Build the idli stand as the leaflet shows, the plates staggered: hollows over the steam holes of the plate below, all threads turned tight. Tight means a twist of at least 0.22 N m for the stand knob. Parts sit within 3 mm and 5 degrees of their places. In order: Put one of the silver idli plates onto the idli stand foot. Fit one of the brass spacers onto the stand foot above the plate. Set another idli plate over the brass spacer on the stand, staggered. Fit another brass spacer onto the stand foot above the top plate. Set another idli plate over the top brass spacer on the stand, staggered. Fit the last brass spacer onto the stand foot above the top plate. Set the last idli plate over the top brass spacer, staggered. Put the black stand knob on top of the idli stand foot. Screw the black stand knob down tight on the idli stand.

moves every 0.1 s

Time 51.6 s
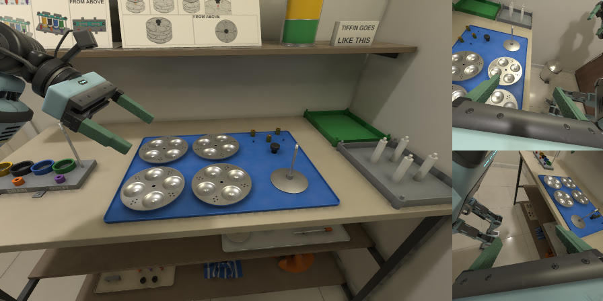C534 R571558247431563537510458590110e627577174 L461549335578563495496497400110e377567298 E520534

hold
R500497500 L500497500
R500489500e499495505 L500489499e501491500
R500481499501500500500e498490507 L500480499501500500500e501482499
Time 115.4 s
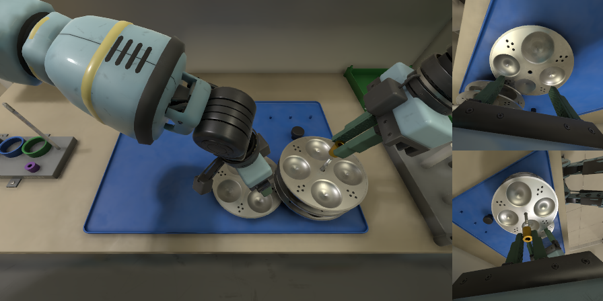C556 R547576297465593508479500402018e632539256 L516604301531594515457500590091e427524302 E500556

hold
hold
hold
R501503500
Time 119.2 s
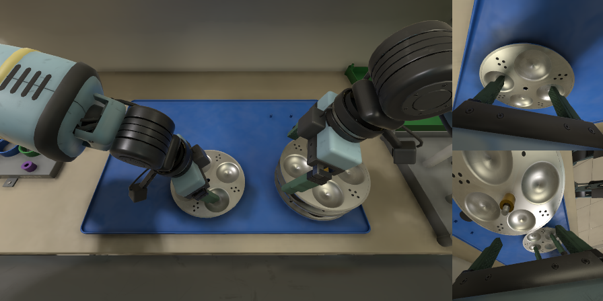C556 R528587298470595512473504404110e620540274 L487611301532594514460500592091e399526295 E500556

R483508498500503499500 L486500499
R484509498499503499500e482498514 L493493500
R483510497499502499500 L497486501500501501519
R483510496500502499500 L496485503500506501500
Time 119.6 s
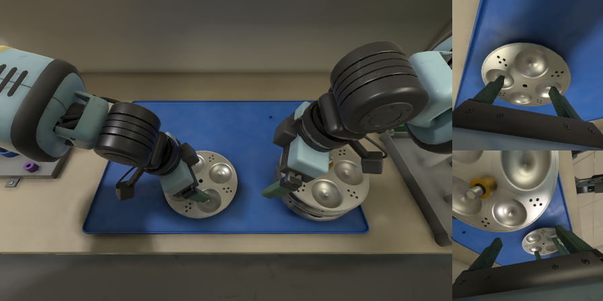C556 R520592297472595512469503405110e612541281 L483609302532594514460500592099e396524293 E500556

R484511495500503499500 L493491503499512501500
R484510496500503499500 L491494505500517501500
R485511495499503499500 L490497506500518502500
R486512495499503499500 L489499506500518502500
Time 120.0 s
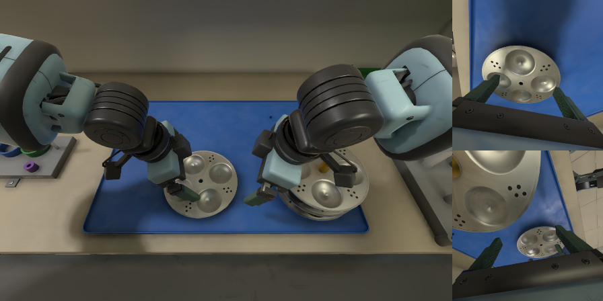C556 R513597295474596513465503406110e605543286 L479606304532595506482499598110e392523290 E500556

R486512495499503499500 L489499505500519502500
R486512494499503499500 L488499505500519502500
R486512494499503499500 L488498505500519502500e495502497
R487511495498503500500 L489499505500519502500e496501498
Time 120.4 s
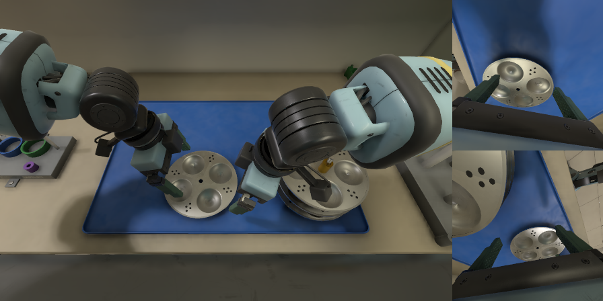C556 R507602293476596513461502408110e597546291 L474605306530595498511499599110e389525288 E500556

R489509497499503500500 L489499505500518502500e495503498
R491507497499502499500 L488499506500518501500e497506499
R493506497499501499500 L488500506500518501500e497504499
R495504498499501500500 L491500504501514501500
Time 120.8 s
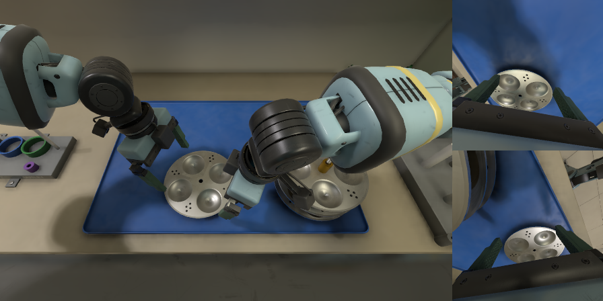C556 R503606292478597512458501409110e592548293 L469605309526596490537500593110e387527288 E500556

R497503499 L494500502500509501500
L498499502500504501500
L499500501
hold
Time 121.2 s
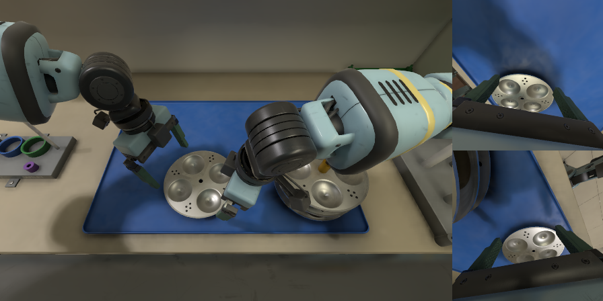C556 R502607291477597511457500410110e591549294 L468605309524596488545500589110e387527288 E500556

hold
R499506500 L500507500
R497512501 L499513500
R498515501500501501500 L499515500500500501500
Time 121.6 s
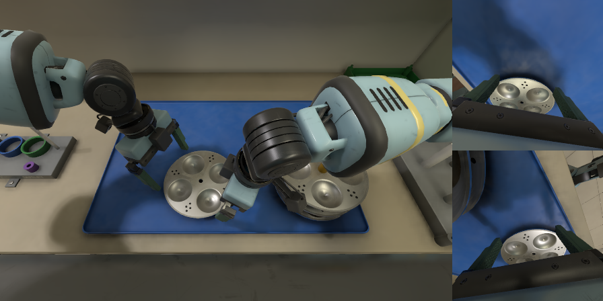C556 R501610292477597511457500410110e591550294 L467608309524596488545500589110e387529288 E500556

R499513500 L500514500
R498509501500500500500 L503510499
R495505502 L504505497
R494502503 L505502497
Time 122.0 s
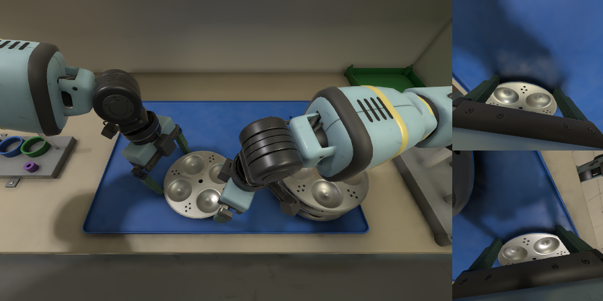C556 R500614292477597511457500410110e589553294 L468612309523597489544500590110e388531290 E500556

R494500503 L506501497
R495499504 L506500497500501499500
hold
hold
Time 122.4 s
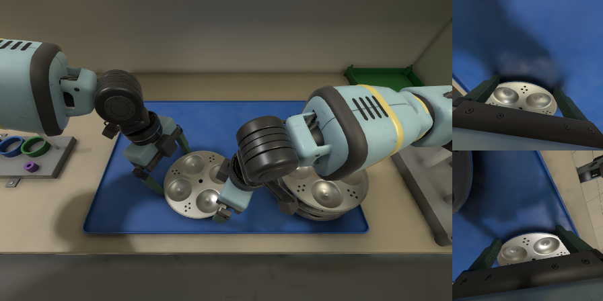C556 R500614292478597510457500410110e588553294 L469612309522597489545500590110e389530290 E500556

R499490504e502491500 L509491496
R504480504 L513481496499500498500
R512470504502498503500 L521471496499499498500e511484503
R520464504502497503500 L529465495499497497500e515480504
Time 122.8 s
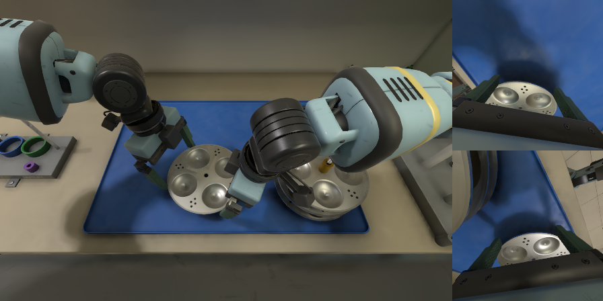C556 R505605292478597510459500409110e593548293 L474603309523597490543500590110e391526290 E500556

R526462504501497503500 L535464494499497497500
R529464504501496504500 L538465494498497497500
R532466504501496504500 L541467494498496496500
R534469503501496504500 L543470494498496496500e526483507
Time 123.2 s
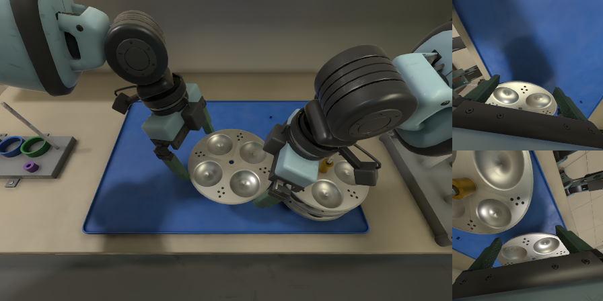C556 R520590292475596509465499407110e609540284 L488589306525596490537501593110e400519293 E500556

R536472502501496504500 L545472493499496496500
R538476502502496504500 L547475493499496496500
R540480501501496503500 L549479493499496495500
R541483501501496503500e534498457 L550482494499496495500e537490506
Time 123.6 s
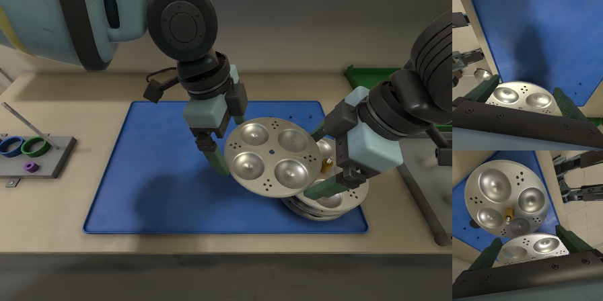C556 R539581292472596508471499404110e625539267 L505580304528595490531501595110e413513295 E500556

R542488501501496504500 L551487494499496496500e540491505
R543494500501495504500 L552492493499496496500e542495505
R541500500501496503500 L549498493499496496500
R534505499500497502500 L543503495500497496500
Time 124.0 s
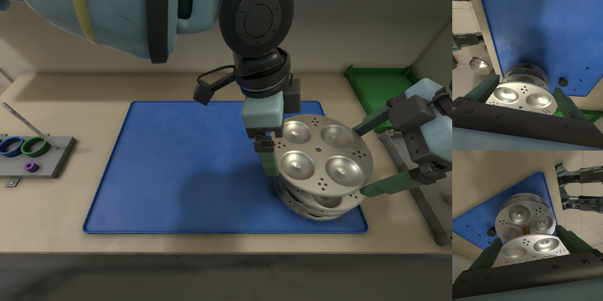C556 R558579292468595507476499403110e637540247 L524578301530595491525501597110e430510297 E500556

R524508500500498502500 L533507497
R514508500 L523507499500499497500
R505506500 L514504499
R498502500
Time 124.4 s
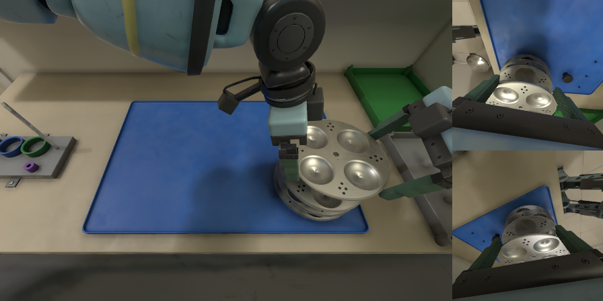C556 R565582292468594507477499403110e640542238 L531581300531595491525501597110e438513298 E500556

hold
hold
hold
R496503501501498503500 L505500498501498499500
R496506501502496504500 L504501497502497501500
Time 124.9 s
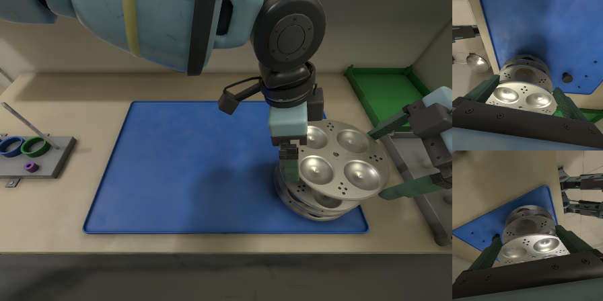C556 R565582292467594507478500402110e640542237 L531581300531595492524501597110e439512297 E500556

R496508500 L504503497
R495507500 L504505498501499499500
R495507500 L504506499e503498499
R495506500 L505505499e503498499
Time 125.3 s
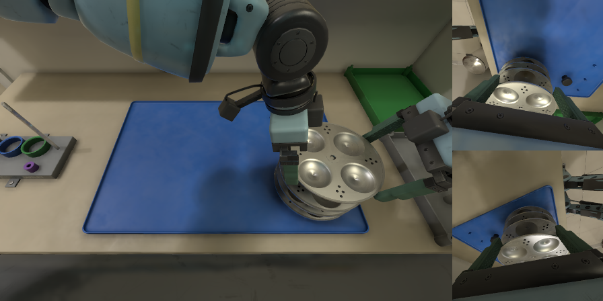C556 R565585292465594508480501402110e640543236 L531583300529595494522500598110e440511297 E500556

Le502503501
R496501500
hold
hold
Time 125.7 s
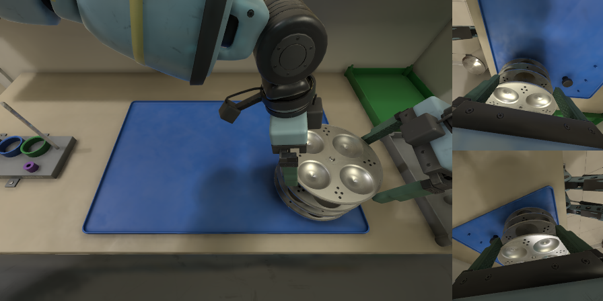C556 R565586292465594507480500402110e640544236 L531584300529596494522500598110e440512297 E500556

R496503500 L505502498
R496506500 L505505498
R496506499 L505506498
R497505499 L505504498499500498500
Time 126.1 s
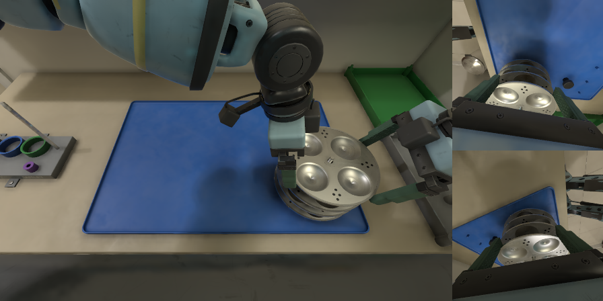C556 R564588292465593508480501402110e640544236 L531586300529595494522500598110e441513297 E500556

R498504499 L504502499
R500503499 L502501499
R504501498 L498500500
R508500498 L495500501e494497499
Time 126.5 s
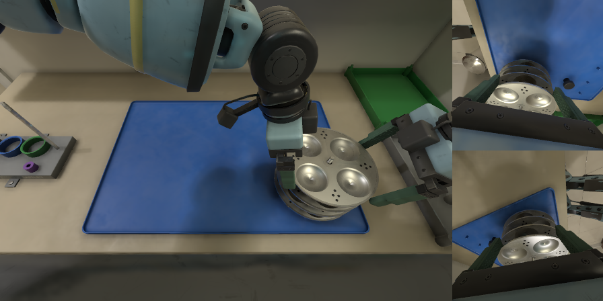C556 R565589291464593507480500402110e641544235 L530587300530595493522500598110e440513298 E500556

R509500499 L492499501
R508500499 L491499501
R505500499 L494500501
hold
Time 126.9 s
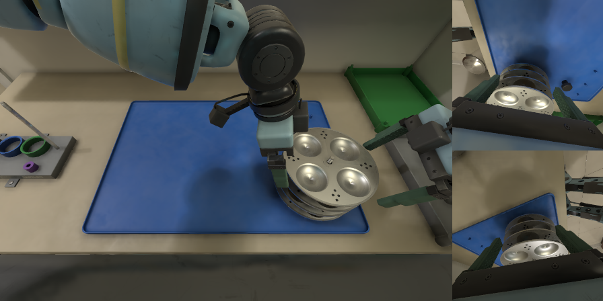C556 R568589291464593507480500402110e641544231 L527586300531595493522500598110e437512298 E500556

hold
R502493500 L497491501500499500500
R504487501500499501460 L492483502500498500500
R510489508500495501460 L481487504500492500500
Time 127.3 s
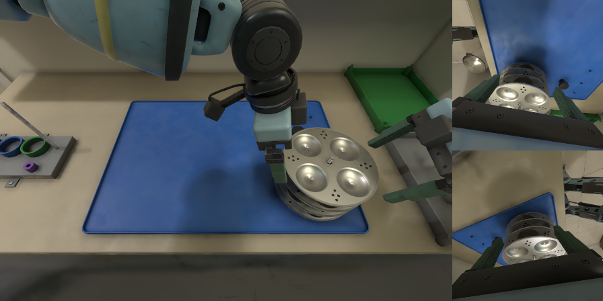C556 R570586291463593507482500402096e641544231 L525582301531595494519500598110e434511297 E500556

R516495517500491501460 L470496506500486500500e473486492
R515504527500488501469 L464502508500484499500e470486490
R509511533500487501500 L464505508500483499500
R500513534500486501500 L465506507500483500500
